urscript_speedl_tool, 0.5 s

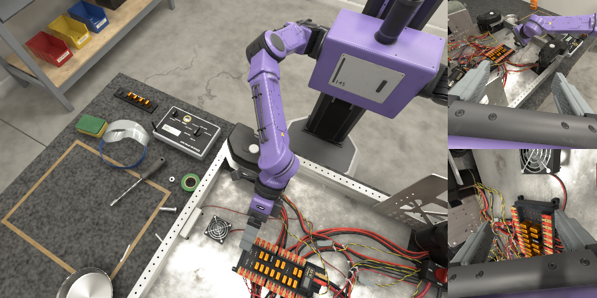R 54 714 132, -29 72 -63, 30 69 66, 94. L 485 437 290, -89 41 -21, -16 15 98, 94. Camera 845, -2 88 47, 100 2 0

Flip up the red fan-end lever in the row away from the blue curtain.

speedl(in_tool([0.000, 0.004, 0.042, 0.00, 0.00, 0.00]), a=5) # right
rq_move(0) # right
speedl(in_tool([0.000, 0.000, 0.000, 0.00, 0.00, 0.00]), a=5) # left
rq_move(0) # left
